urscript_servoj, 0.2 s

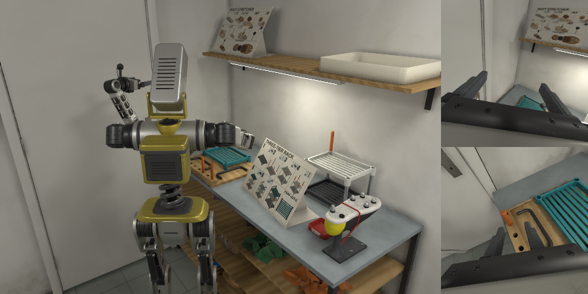R joints 62 21 -74 86 30 -57 48, 603 -13 170, 68 27 -68, 37 -93 -1, 42. L joints 63 -2 20 124 31 -109 -18, 491 220 575, 90 -43 -7, -43 -90 -7, 110. Torso joints 481. Base. Camera -1224 -275 914, 92 5 -38, 4 -100 -3
servoj([1.0807, 0.3705, -1.2906, 1.5038, 0.5315, -0.9995, 0.8450]) # right
rq_move(158) # right
servoj([1.1027, -0.0414, 0.3541, 2.1680, 0.5416, -1.9020, -0.3056]) # left
rq_move(0) # left
set_torso([0.481])
set_base([0.000, 0.000, 0.0000])

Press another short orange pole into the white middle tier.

servoj([1.0746, 0.2514, -1.3100, 1.3286, 0.5066, -0.9143, 0.8139]) # right
servoj([1.0999, -0.0424, 0.3539, 2.1698, 0.5422, -1.9013, -0.3064]) # left
set_torso([0.482])
set_base([0.000, 0.000, 0.0004])
